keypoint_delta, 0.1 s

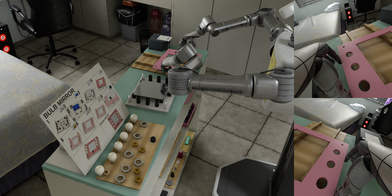R 251 870 1717, -14 95 -27, -89 0 45, 53, tips 11 4 134, 15 98 135, 7 47 77, -11 44 68. L 132 870 1456, 12 95 28, 93 0 -38, 53, tips 11 -3 134, 15 -98 135, 7 -47 77, -11 -44 69. Base. Camera 1740, 0 59 81, 100 1 0

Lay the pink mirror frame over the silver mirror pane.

R499490496495499501503499497t500503500i501499501m500500500r500500500 L502490501497500503505500500t500498500i502501500m500500501r500500500 B500500500
